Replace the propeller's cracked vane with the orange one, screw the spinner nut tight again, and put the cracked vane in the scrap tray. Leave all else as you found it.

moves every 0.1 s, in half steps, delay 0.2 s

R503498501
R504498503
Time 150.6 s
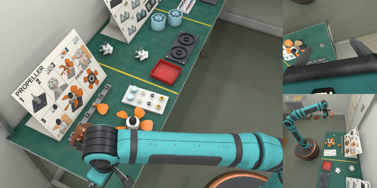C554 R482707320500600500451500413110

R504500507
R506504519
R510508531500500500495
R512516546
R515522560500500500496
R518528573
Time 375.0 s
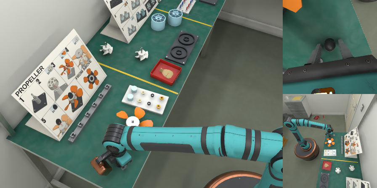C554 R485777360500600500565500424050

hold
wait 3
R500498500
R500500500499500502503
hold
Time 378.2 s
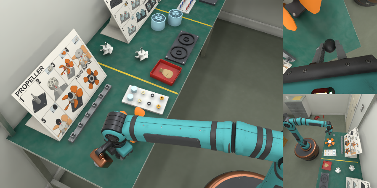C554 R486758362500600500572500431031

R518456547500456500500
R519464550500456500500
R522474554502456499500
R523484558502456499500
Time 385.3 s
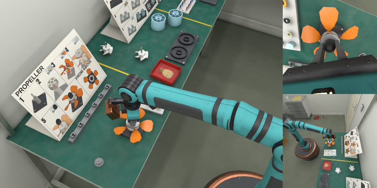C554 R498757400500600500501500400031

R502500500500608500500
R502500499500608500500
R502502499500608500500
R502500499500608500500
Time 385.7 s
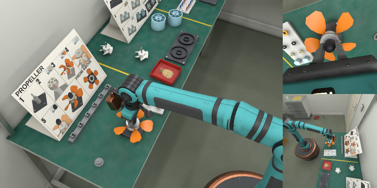C554 R498757400500600500447500415031

R501500499500608500500
R503500500500608500500
R503500499500608500500
R503500499500608500500
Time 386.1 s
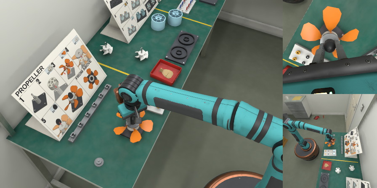C554 R498757400500600500407500464031

R502500498500606500500
R502502498500606500500
R502500498500606500500
R502500500500608500500
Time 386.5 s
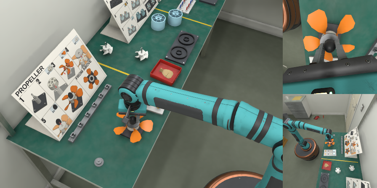C554 R498757400500600500401500513031

R502500499498608501500
R502500499498608501500
R502502499498608501500
R500500500500604500500
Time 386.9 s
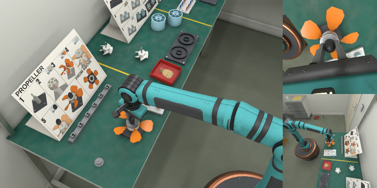C554 R499757400500600500428500570031

R500500500500596500500
R500500500500580500500
R500500500499560502500
R500502500500540500500
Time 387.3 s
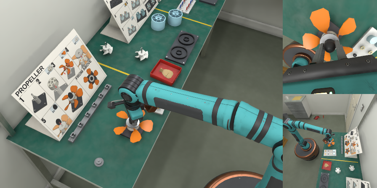C554 R499757400500600500468500595031

hold
hold
hold
hold
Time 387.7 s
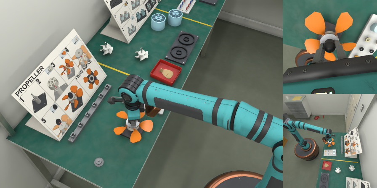C554 R499757400500600500490500599031

R500498500
R500496498
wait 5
R500496500500500502505
hold
hold
hold
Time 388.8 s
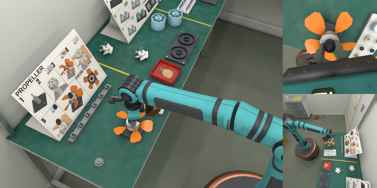C554 R499757400500600500490500599031

R500496498
R500496498500500500500
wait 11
R502498498500500500517
hold
hold
hold
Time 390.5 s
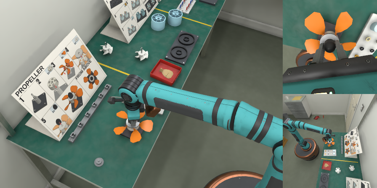C554 R499757400500600500490500599048

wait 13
R500498500500486500500
R500498500500462500500
R500498500500436500500
R502496500500422500500
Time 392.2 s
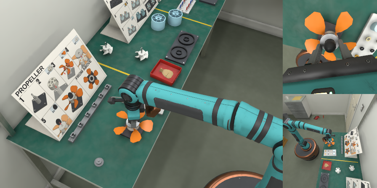C554 R499757400500600500489500599048

R502496499502416500500
R503496499502414501500
R501498498502414501500
R501498498500414500500
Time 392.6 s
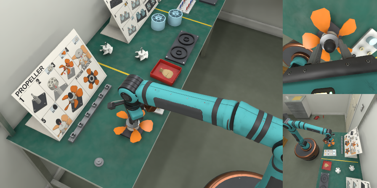C554 R499757400500600500455500589048

R501498498500414500500
R503498500500414500500
R503498500500414500500
R503498501500414500500
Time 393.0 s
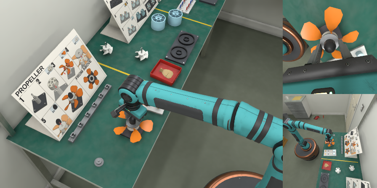C554 R498757400500600500419500559048

R502498499500414500500
R502498499501414502500
R502498498500414502500
R500496498500414502500
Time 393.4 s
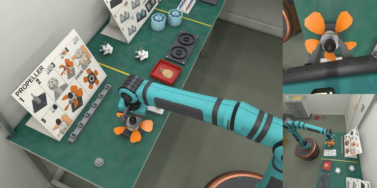C554 R499757400500600500401500511048

R500498498500414500500
R500498498502414500500
R502498499502414501500
R503496499502414501500
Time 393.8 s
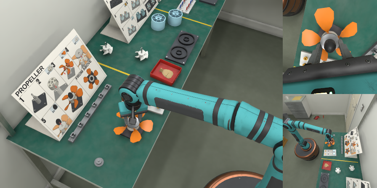C554 R498757400499600500404499471048

R503496499500414500500
R502498501500414500500
R500498500500414500500
R502498499500414500500
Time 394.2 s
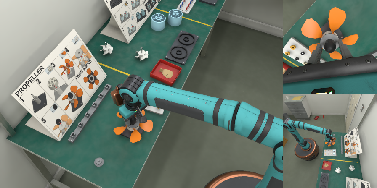C554 R499757400499600501428500431048

R502498499500414500500
R502498499500414500500
R502498499500414500500
R502498500500428500500
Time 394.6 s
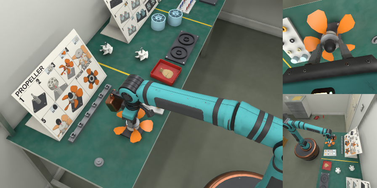C554 R498757400499600500467500406048

R502498500500452500500
hold
hold
hold
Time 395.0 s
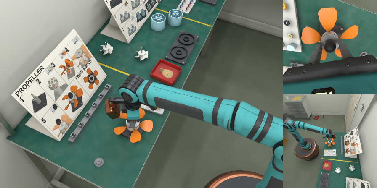C554 R499757400499600500507500400048

hold
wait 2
R502496498500500500495
hold
R502496498500500500495
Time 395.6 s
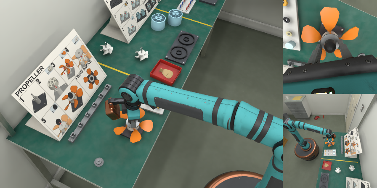C554 R499757400499600500510500401048

hold
R500498498500500500495
hold
R500498498500500500495
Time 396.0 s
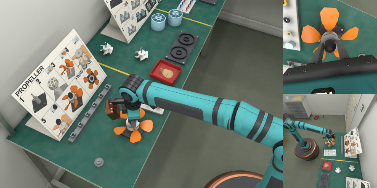C554 R499757400499600500510500401033

R502498500
hold
hold
R502498500500500500495
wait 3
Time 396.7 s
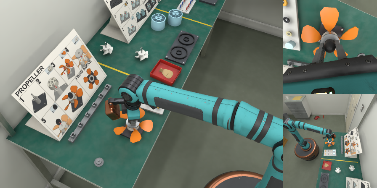C554 R498757400500600500510500401031

hold
R502498498
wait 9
R500498500
hold
hold
R500498500500502502500
R502498498500514502500
R502498498500526502500
R502498498500536500500
R502498498500542500500
R502498500500542500500
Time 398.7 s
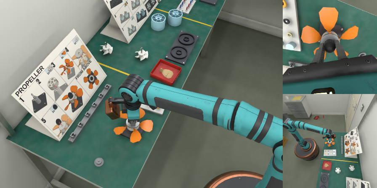C554 R498757400499600500505500400031

R502498500500544500500
R502498500500542500500
R502498500500544500500
R502498500500544500500
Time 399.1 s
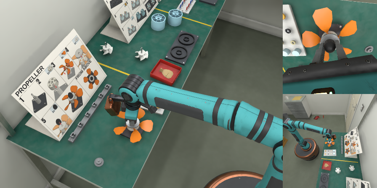C554 R498757400499600500483500401031

R502498499500544500500
R502498499500542500500
R502498499500542500500
R502498499500542500500
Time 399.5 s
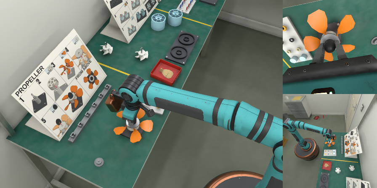C554 R498757400499600500460500408031

R502498499500544500500
R502498499500544500500
R502498499500544500500
R502498499500542500500
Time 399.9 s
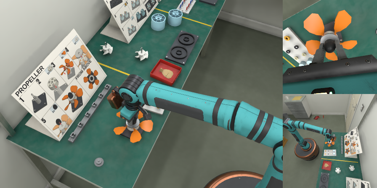C554 R498757400499600500440500420031

R501498499500540500500
R503498500500530500500
hold
hold
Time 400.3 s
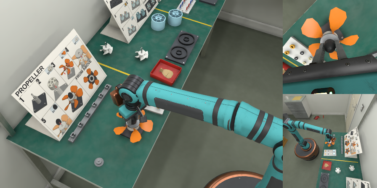C554 R498757400499600500422500437031

hold
hold
R501498498500506500500
R501498498500530500500
R501498498499562502500
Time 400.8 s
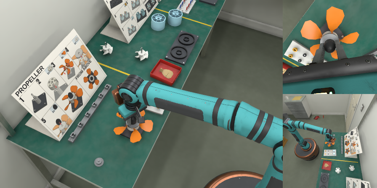C554 R498757400499600500419500442031

R501498498499586502500
R503498499499598502500
R502498501499602502500
R500498500500604502500
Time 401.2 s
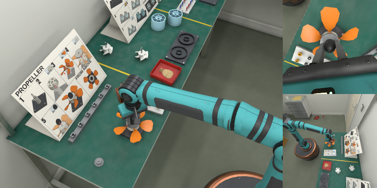C554 R498757400499600501405500469031

R500498500500604500500
R500498500500604500500
R500498500498604500500
R502496499498604501500
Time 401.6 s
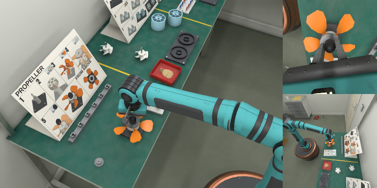C554 R498757400500600501401500517031

R502496499498604501500
R502496499500604500500
R501496499500604500500
R501496498500602500500
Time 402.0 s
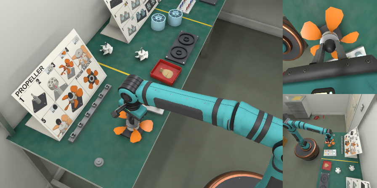C554 R498757400500600500431500572031

R501496498500598500500
R501496498500572500500
hold
hold
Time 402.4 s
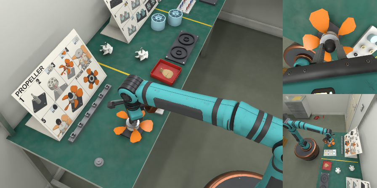C554 R498757400500600500472500596031

hold
hold
hold
R502498498500500500517
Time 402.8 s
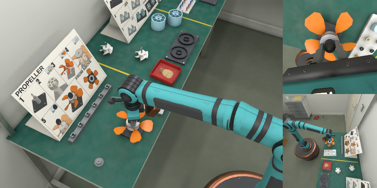C554 R498757400500600500490500599031

hold
hold
hold
hold
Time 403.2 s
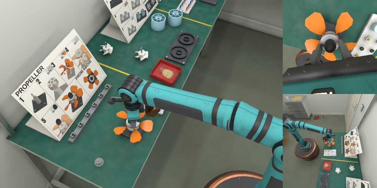C554 R498757400500600500490500599048

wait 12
R500498500500486500500
R500498500500462500500
R500498500500436500500
R502496500500422500500
R502496500502416500500
